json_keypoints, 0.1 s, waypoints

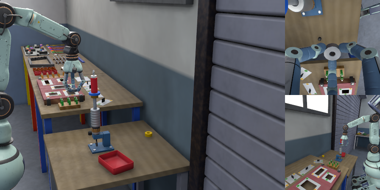R 342 33 308, 0 -1 -100, -65 76 0, 28, tips 0 -22 146, 19 11 146, -19 11 145. Base. Camera -319 -1431 753, 57 77 -29, 80 -60 0
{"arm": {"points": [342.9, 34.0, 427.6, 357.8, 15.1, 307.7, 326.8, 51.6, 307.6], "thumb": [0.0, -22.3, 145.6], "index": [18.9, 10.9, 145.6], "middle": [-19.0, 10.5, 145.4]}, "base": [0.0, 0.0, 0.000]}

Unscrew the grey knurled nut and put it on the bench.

{"arm": {"points": [331.2, 62.1, 355.8, 341.2, 49.0, 235.8, 321.0, 75.6, 235.9], "thumb": [0.0, -13.6, 141.9], "index": [7.0, 4.9, 140.5], "middle": [-7.4, 3.8, 139.4]}, "base": [0.3, 0.2, 0.000]}
